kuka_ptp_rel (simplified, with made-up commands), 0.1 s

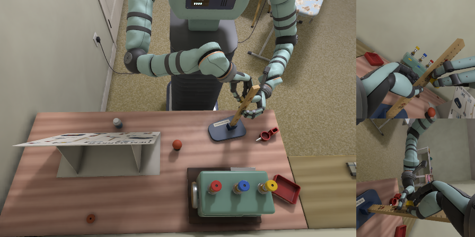R joints 60 20 -41 102 87 -80 -28, 457 101 204, 45 27 -85, -39 92 8, 9, tips 12 27 104, 20 49 105, 5 49 106. L joints 7 33 -21 113 56 -10 69, 478 114 159, 30 -95 0, -95 -30 -1, 7, tips 13 -32 104, 19 -52 105, 5 -52 104. Torso joints 237. Base. Camera 829 -129 757, -46 1 -89, 0 100 1

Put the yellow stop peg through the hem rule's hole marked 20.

R: GRIP(0.0)
R: SET_thumb({thumb_x -0.1, thumb_y -1.3, thumb_z 1.1})
R: SET_index({index_x 0.7, index_y 1.0, index_z 1.0})
R: SET_middle({middle_x 0.2, middle_y 1.0, middle_z 0.9})
L: GRIP(0.0)
L: SET_thumb({thumb_x 0.2, thumb_y 3.1, thumb_z 1.1})
L: SET_index({index_x 0.8, index_y -1.0, index_z 1.3})
L: SET_middle({middle_x 0.2, middle_y -1.0, middle_z 1.1})
